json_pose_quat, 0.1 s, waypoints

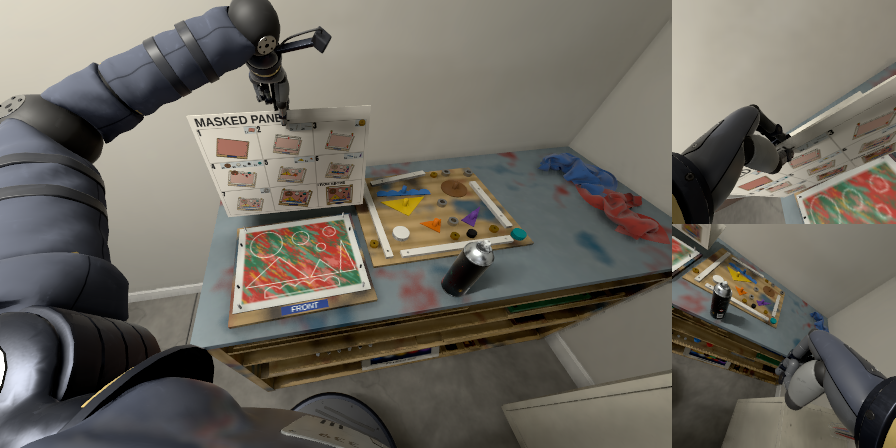R 376 -482 1244, 0 0 -100, 94 34 0, 0, tips 21 44 80, 18 46 124, 6 44 74, -10 40 66, -22 39 60. L 609 348 1228, 3 1 -100, -86 -52 -3, 0, tips 15 -36 123, 24 -49 125, 4 -50 124, -11 -43 56, -22 -42 51. Base. Head 21 49. Camera 123 28 1498, 61 24 -75, 36 -93 0
{"right": {"position": [0.376, -0.482, 1.244], "rotation": [0.001, 0.574, 0.819, 0.001], "gripper": 0.000, "thumb": [0.021, 0.044, 0.080], "index": [0.018, 0.046, 0.124], "middle": [0.006, 0.044, 0.074], "ring": [-0.010, 0.040, 0.066], "little": [-0.022, 0.039, 0.060]}, "left": {"position": [0.609, 0.348, 1.228], "rotation": [0.013, -0.871, 0.492, -0.009], "gripper": 0.000, "thumb": [0.015, -0.036, 0.123], "index": [0.024, -0.049, 0.125], "middle": [0.004, -0.050, 0.124], "ring": [-0.011, -0.043, 0.056], "little": [-0.022, -0.042, 0.051]}, "base": [0.000, 0.000, 0.000], "head": [0.367, 0.855]}

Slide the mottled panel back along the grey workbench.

{"right": {"position": [0.376, -0.483, 1.244], "rotation": [0.001, 0.577, 0.817, 0.002], "thumb": [0.021, 0.044, 0.081], "index": [0.017, 0.048, 0.125]}, "left": {"position": [0.638, 0.412, 1.228], "rotation": [0.017, -0.875, 0.483, -0.011], "thumb": [0.016, -0.056, 0.115], "index": [0.023, -0.044, 0.123], "middle": [0.005, -0.042, 0.119], "little": [-0.021, -0.041, 0.051]}, "head": [0.352, 0.855]}
